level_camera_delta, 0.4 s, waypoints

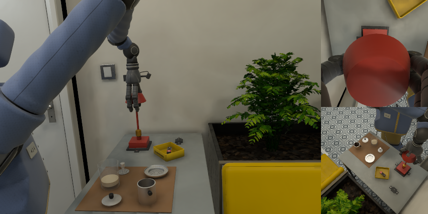R -134 243 1160, 1 100 0, -14 0 -99, 74, tips 0 -52 176, 15 44 178, -15 45 178. Base. Camera 1279, -1 22 98, 100 6 0

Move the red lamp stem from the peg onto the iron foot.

R502501500501593501485t500513499i500490499m500489499 B500500500
